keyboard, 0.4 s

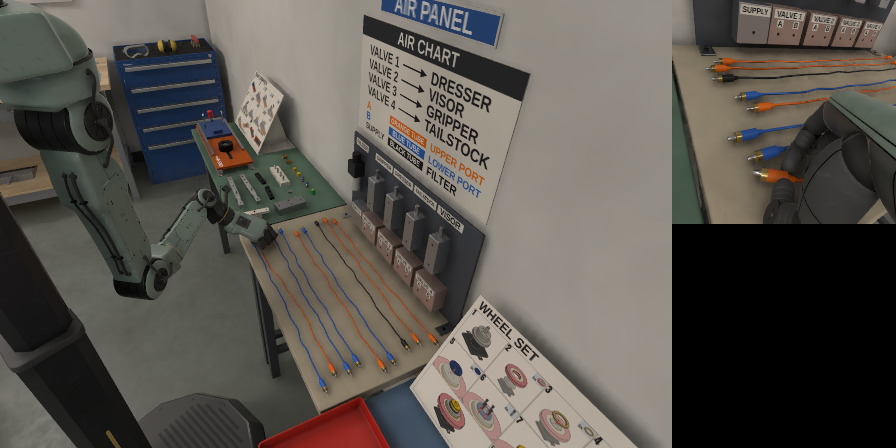R -243 891 1085, 19 92 34, 94 -7 -35, 1, tips 23 40 127, 25 69 128, 8 52 84, -13 48 75. Base. Camera 889, 0 60 80, 100 -1 0

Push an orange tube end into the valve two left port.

> f1 z3 thumb -1 -1 1 index -1 5 1 ring 0 1 -2
